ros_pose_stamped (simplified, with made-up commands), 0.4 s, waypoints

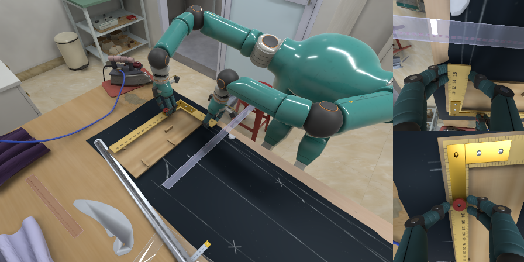R 475 -449 44, 1 0 -100, 2 100 0, 30, tips 0 -24 145, 12 23 147, -12 23 146. L 390 -267 26, 2 -23 -97, 100 2 1, 35, tips 0 26 145, 12 -25 146, -12 -26 146. Base. Camera 895 105 672, -49 -44 -75, -67 75 0
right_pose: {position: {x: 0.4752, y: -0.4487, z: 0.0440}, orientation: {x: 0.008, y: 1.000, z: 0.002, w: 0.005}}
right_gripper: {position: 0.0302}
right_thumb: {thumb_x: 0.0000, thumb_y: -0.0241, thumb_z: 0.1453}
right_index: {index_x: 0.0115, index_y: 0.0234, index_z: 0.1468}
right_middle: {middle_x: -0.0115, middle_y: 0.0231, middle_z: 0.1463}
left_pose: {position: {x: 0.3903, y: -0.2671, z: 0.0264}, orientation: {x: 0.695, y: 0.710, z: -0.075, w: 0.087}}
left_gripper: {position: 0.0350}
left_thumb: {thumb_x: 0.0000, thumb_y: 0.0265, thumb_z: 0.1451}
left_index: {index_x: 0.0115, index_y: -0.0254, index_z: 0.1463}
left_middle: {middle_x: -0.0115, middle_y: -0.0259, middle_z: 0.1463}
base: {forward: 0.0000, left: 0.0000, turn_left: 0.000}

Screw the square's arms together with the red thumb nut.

right_pose: {position: {x: 0.4764, y: -0.4477, z: 0.0445}, orientation: {x: -0.439, y: 0.898, z: 0.000, w: 0.003}}
right_thumb: {thumb_x: 0.0000, thumb_y: -0.0241, thumb_z: 0.1452}
right_index: {index_x: 0.0115, index_y: 0.0233, index_z: 0.1468}
right_middle: {middle_x: -0.0115, middle_y: 0.0241, middle_z: 0.1462}
left_pose: {position: {x: 0.3904, y: -0.2670, z: 0.0269}, orientation: {x: 0.694, y: 0.710, z: -0.075, w: 0.087}}
left_gripper: {position: 0.0200}
left_thumb: {thumb_x: 0.0000, thumb_y: 0.0144, thumb_z: 0.1413}
left_index: {index_x: 0.0115, index_y: -0.0159, index_z: 0.1437}
left_middle: {middle_x: -0.0115, middle_y: -0.0160, middle_z: 0.1437}
base: {forward: 0.0000, left: -0.0001, turn_left: 0.000}
